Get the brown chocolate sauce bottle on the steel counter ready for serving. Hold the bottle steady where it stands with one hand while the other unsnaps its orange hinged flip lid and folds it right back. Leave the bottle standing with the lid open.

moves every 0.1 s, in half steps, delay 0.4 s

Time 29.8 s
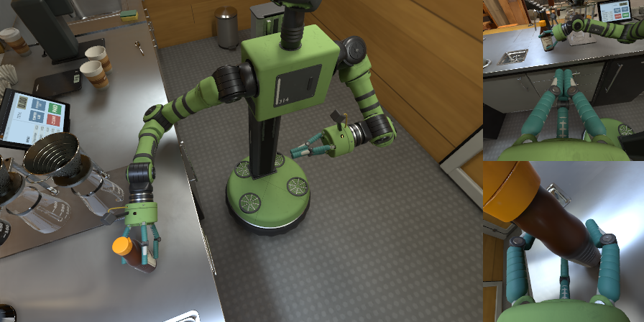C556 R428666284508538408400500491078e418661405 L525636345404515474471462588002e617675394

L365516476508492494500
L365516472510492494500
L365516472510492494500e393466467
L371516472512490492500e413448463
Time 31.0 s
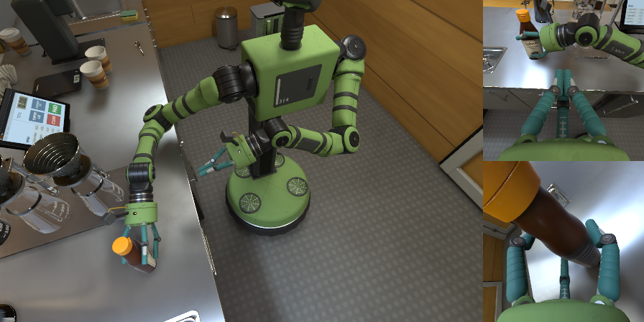C556 R428666284508538408400500491077e417661405 L466643336411530466455453576002e575658375

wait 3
L500502498
hold
hold
L498500498
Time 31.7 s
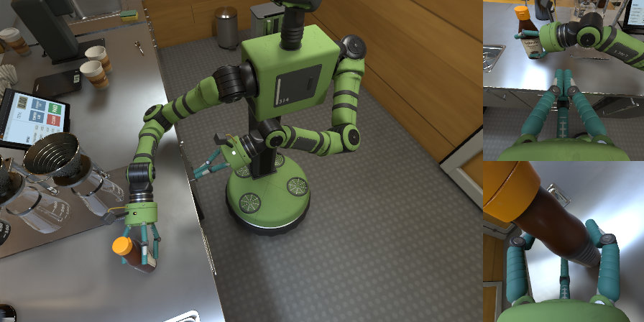C556 R428666284508538408400500491077e417661405 L465643335412531465454453575002e575657374

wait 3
R506502508500498500500
R515500518500494500500
R525502529500488498500
R533500537500484498500
R541500545500480498500
R548500551500476498500
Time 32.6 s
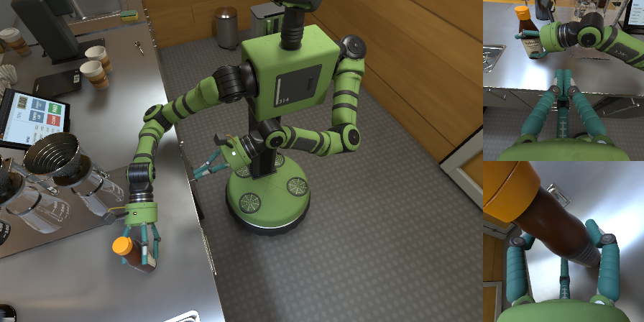C556 R428666285509537408400499490077e418661406 L464643335412531465454452575002e575657374

R552502557500474498500e501492548
R556502560500472498500e503492550
R558502562500472500500e515514544
R560502564500470500500e525528537
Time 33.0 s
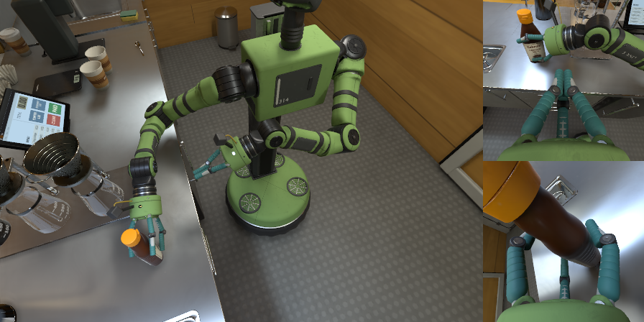C556 R433666291517538409402500481077e418661412 L464643335412531465454452575002e575657374

R560502562500470498500
R558502562500470498500
R556502560500472498500
R552502559502474498500
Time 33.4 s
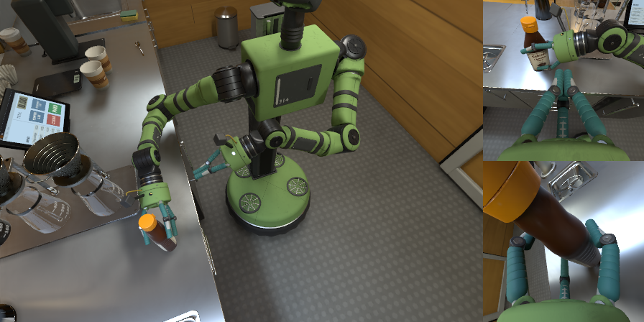C556 R442666302531537413406499466077e420662420 L464643335412531465454452575002e575657374

R548502553502476498500
R541502545502478500500
R535502537500482498500
R527500529500486498500
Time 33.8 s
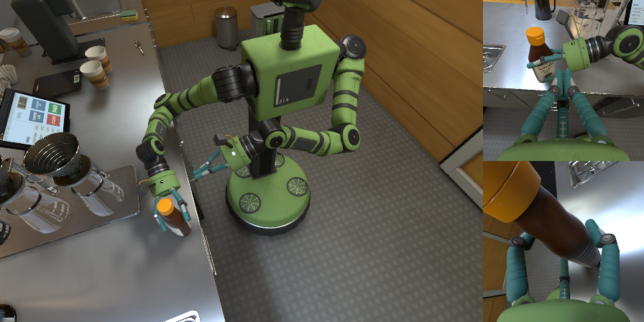C556 R452666312545537419413499451077e423665426 L464643335412531465454453575002e575657374

R519500519
hold
hold
hold
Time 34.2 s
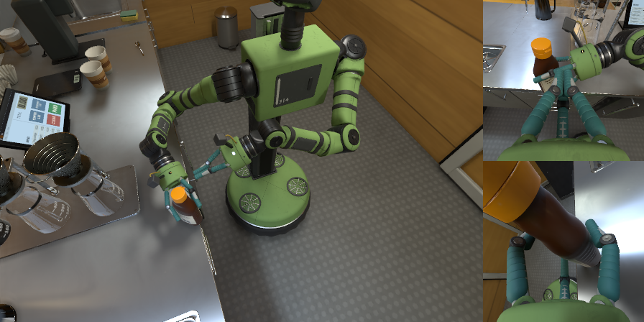C556 R458666320554537425419499441077e425666430 L464643335412531465454452575002e575657374

hold
Re488480504
Re480464509
Re476454509
hold
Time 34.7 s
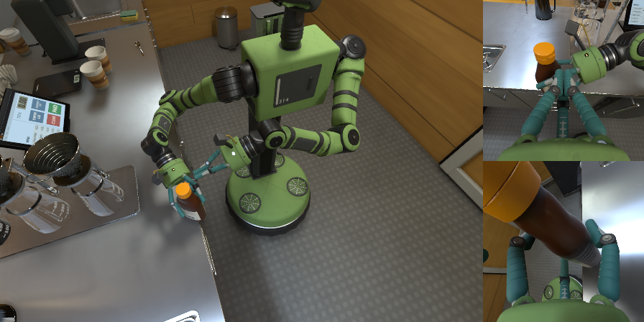C556 R460666322557537426421500439077e425666430 L464643335412531465454452575002e575657374

R500502500
hold
hold
L492504488e500484494
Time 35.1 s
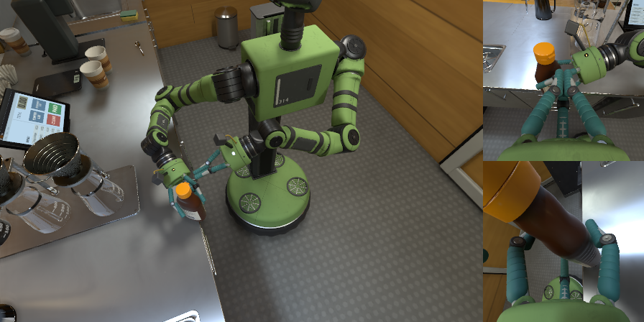C556 R460666322557537427421500439077e422660432 L464643335412531465454453575002e575657374

R500504500e506512498 L485506476e500470488
Re510520496 L479506471e494462486
R500506500 L477504473e492466488
Re510518496 L479502481e490470490
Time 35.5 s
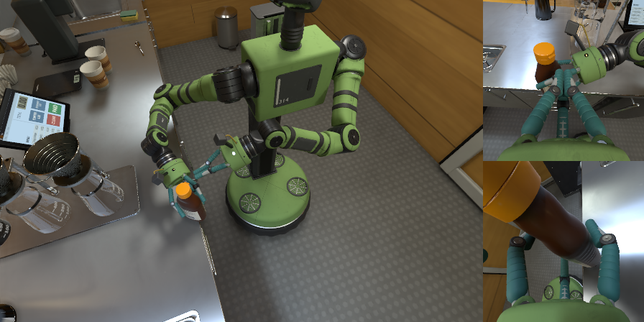C556 R460666322557537426421500439077e422659432 L464644335412531465454452575002e575656373

L484500486e494474492
L492494490e500474492
L496488492e504472492
L498482494e504468490
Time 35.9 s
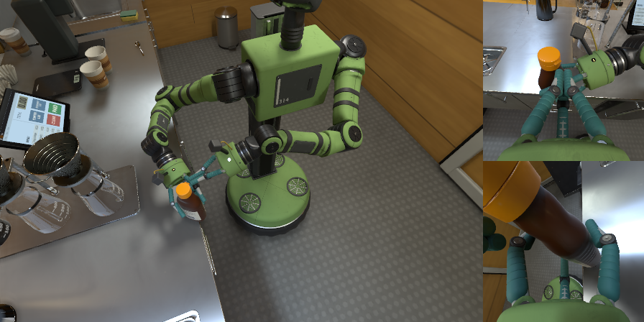C556 R460666322556537426421499439077e423662431 L461644330412531465454452575002e573650371

L498474496e504472492
R502508502498498502500 L498472496e502476494
L498468496e500476494
R502506502 L496472492e496480496
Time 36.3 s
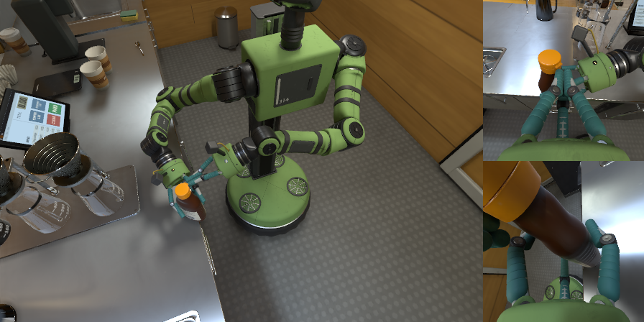C556 R460666322557537427421501439077e423662431 L460643330412532466454452575002e574646370

L494478488500500502500
L493480480498500508500
L493482472494500516500
L493490462491500522500e500508502
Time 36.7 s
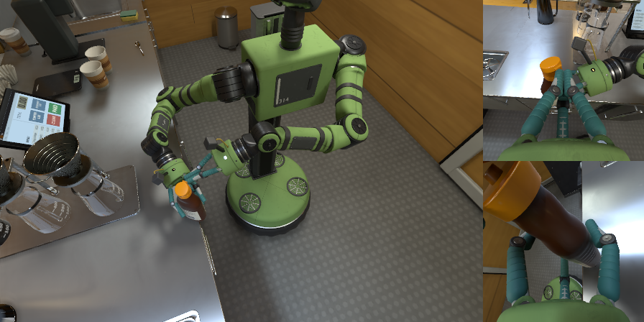C556 R460666322557537426421499439077e423662431 L460639329412531465454453575002e574641369

L493498456491500524500e502502500
L493504458491500524500e502500500
L493506466493500522500e496502500
L493508474494500516500e494494498
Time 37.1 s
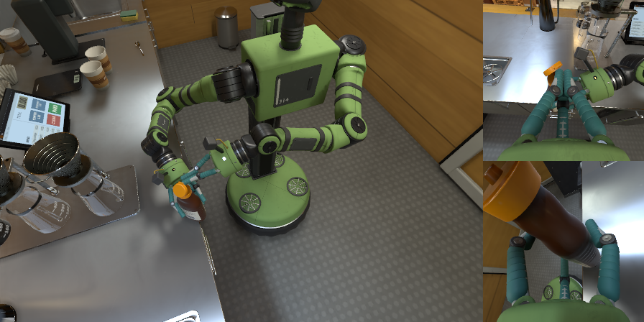C556 R460666322557537426421499439077e423662431 L458635325409524465458451576002e573642369

L493506480496498512500e496488498
L496504486e498486498
Le498490498
hold
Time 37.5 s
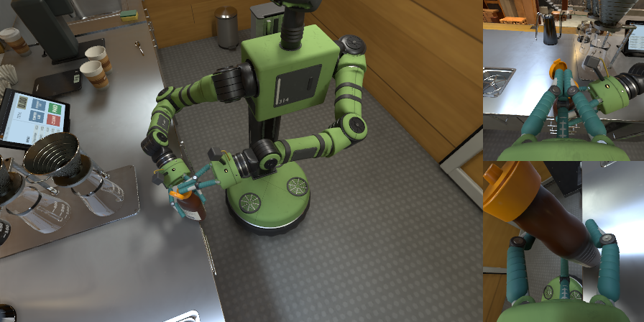C556 R460666322557537426421499439077e423662431 L457636319407510464464450579002e573641369

hold
hold
R494504492502504498500e502508494 L508494504502500492500
R485502482502508498500e504514486 L524488507504500486500
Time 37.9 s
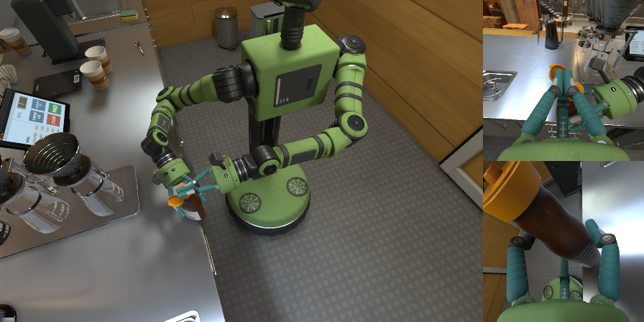C556 R460666322557537427421499439077e423662431 L457637317407507463465450579002e572639369

R473502469502512498500e505522478 L551478517507500478500
R465502461500516500500e501516474 L575474526511500472500
R459502453500520500500 L593470533511500470500
R454502447500524500500 L599472539511502472500
R448502441500526500500 L593476537509502478500
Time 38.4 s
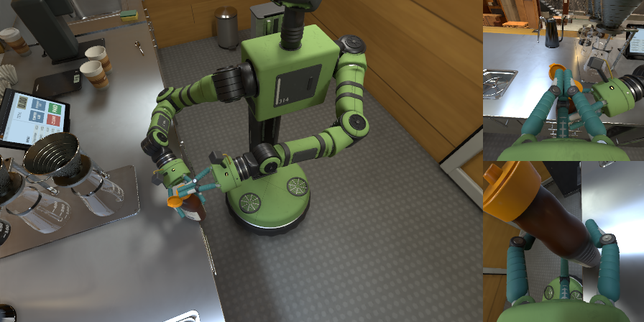C556 R459666321555537425420500441077e424664429 L459635318408512463462450578002e576637368

R444502438500528500500 L581482532507502482500
R440502436500530500500 L563488524506500486500
R440502434500530500500 L547492519506500490500
R440502436498530500500 L526496511
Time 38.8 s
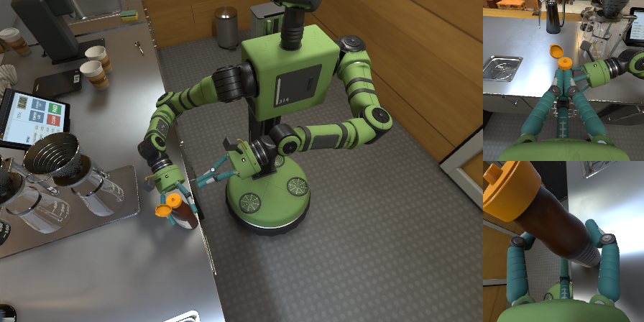C556 R452666313546538420413500450077e422665425 L474630324411529464454452575002e591629367

R442502436498528500500
R444502440500528500500 L502500500500502498500
R446502442500526500500
R452502449500524500500
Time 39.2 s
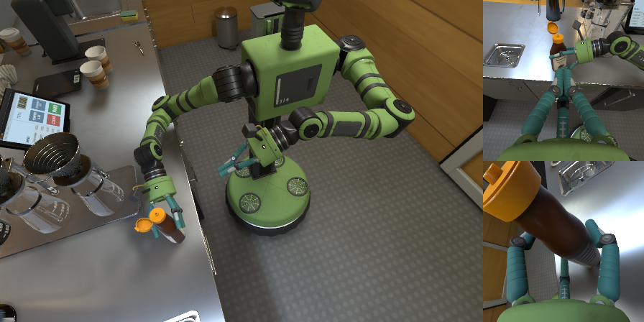C556 R443666302532538413406500465077e420663417 L485628329414536465451453574002e599626368

R459502455500520500500
R465502463500518500500
R471502469500514500500
hold
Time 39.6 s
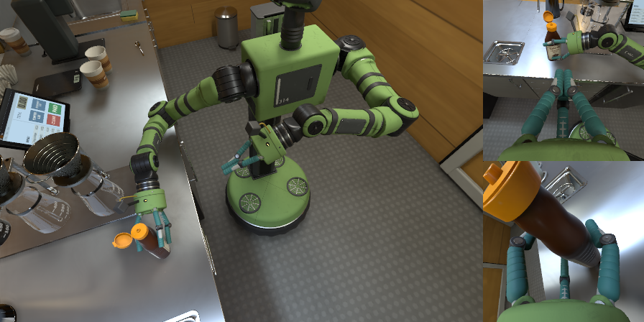C556 R434666291518538409402500481077e419663410 L486628329414537466451454574002e600625368

R492502490
hold
hold
R498502498498500500525
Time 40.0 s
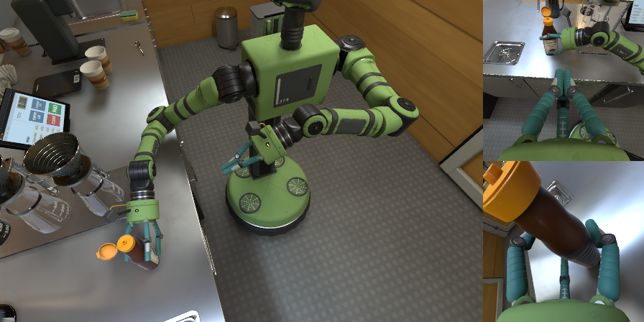C556 R428666285509538408400500490077e419664405 L486628329414537466451454574002e600625368

R500502498e498496502
hold
R502498500500500500500
hold
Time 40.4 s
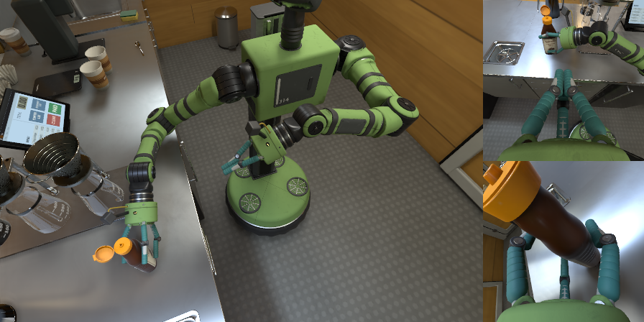C556 R428666285508538408400500491078e419664404 L486628329414537466451454574002e600625368

R504498500
R504498504
R503494518
R499486538502500500500
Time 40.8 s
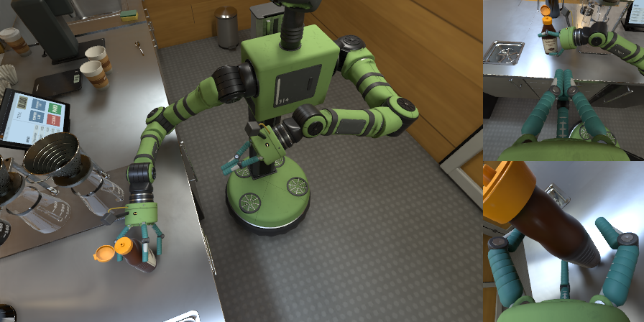C556 R428666285508537408400500492102e419663405 L486628329414537466451454574002e600625368

R498480560512500502500
R498478574524500501500
R502480580532500503500
R506486580538500503500
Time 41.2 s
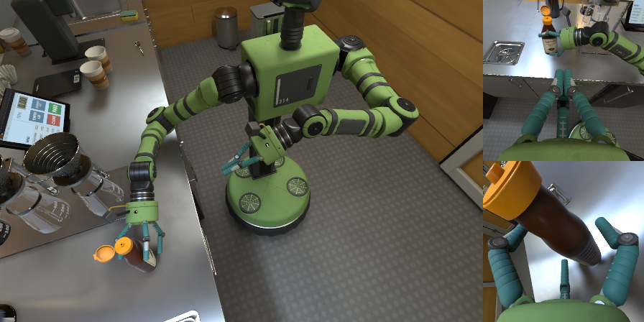C556 R428665287508538408400500492102e419664407 L486628329414538466451454574002e600625368

R512494580538500503500
R518498577538500503500
R522504569534500501500
R522506557528498501500e498496500
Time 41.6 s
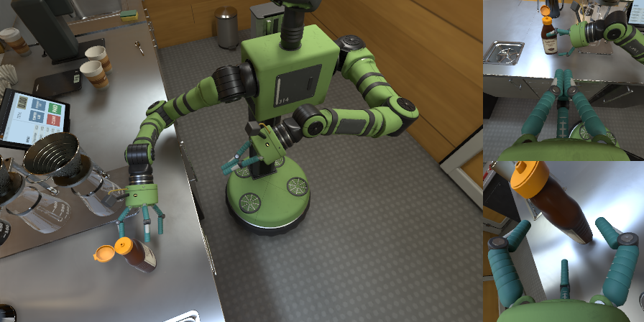C556 R428662300507552415400500492102e418660413 L486628329414537466451454574002e600625368

R515506538520498501500e500504496
R509504520
R504502506504500500500
hold
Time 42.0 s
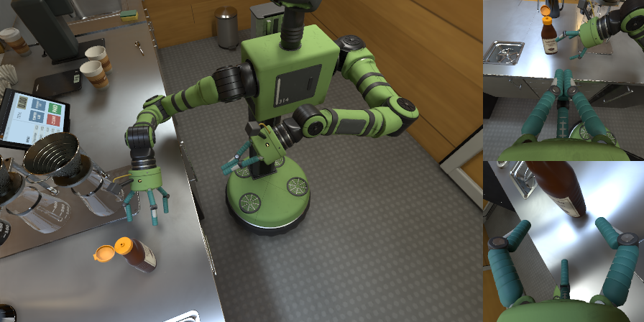C556 R431662312506567426400500492102e416657414 L486628329414537466451454574002e600625368

hold
hold
hold
hold
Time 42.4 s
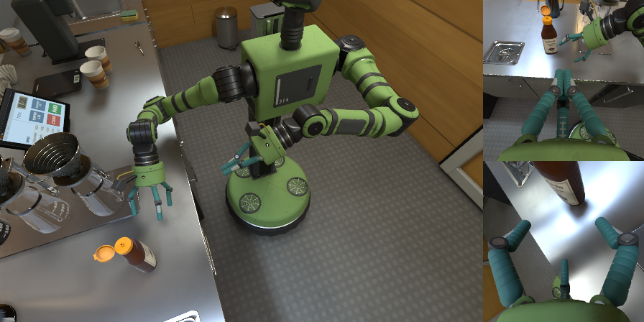C556 R432662315506571429400500492102e416658414 L486628329414537466451454574002e600625368

hold
hold
hold
hold
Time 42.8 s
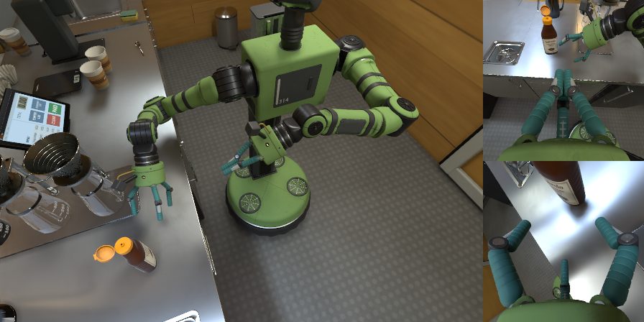C556 R432662315506571429400500492102e416658414 L486628329414537466451454574002e600625368

hold
hold
hold
hold
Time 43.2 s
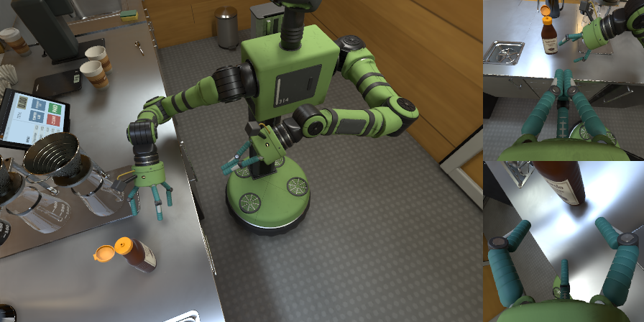C556 R432662315506571429400500492102e416658414 L486628329414537466451454574002e600625368

done
